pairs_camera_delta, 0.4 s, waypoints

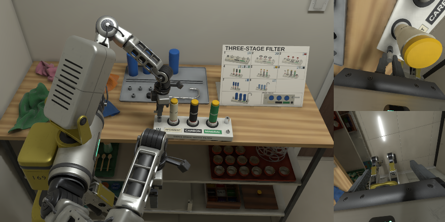R -36 229 955, -1 72 69, -1 69 -72, 110. L -35 3 1433, -12 74 67, 21 67 -71, 17. Base. Camera 1938, 1 -72 -69

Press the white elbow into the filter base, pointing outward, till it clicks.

L: position x=+0 y=+8 z=+7 rotation rx=+0.0 ry=+0.1 rz=+0.0 grip=-17 | base forward=+0 left=+0 turn_left=+0.0
